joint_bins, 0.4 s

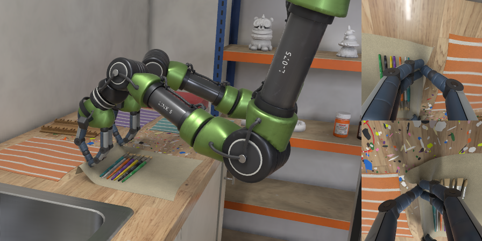R joints -20 8 105 -14 -69 -161, 570 -78 956, 10 1 -100, -100 -1 -10, 0, tips 0 -7 145, 12 4 146, -12 3 146. L joints -18 7 106 -14 -70 -161, 569 90 955, 10 0 -100, 99 1 10, 0, tips 0 6 146, 12 -4 147, -12 -4 147. Torso joints 697. Base. Camera 86 950 1330, 28 -92 -27, -95 -30 5

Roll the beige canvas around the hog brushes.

126 123 140 126 126 129 1 128 128 128 128 128 128 128 128 128 126 123 139 126 127 129 0 128 128 128 128 128 128 128 128 128 128 128 128 128
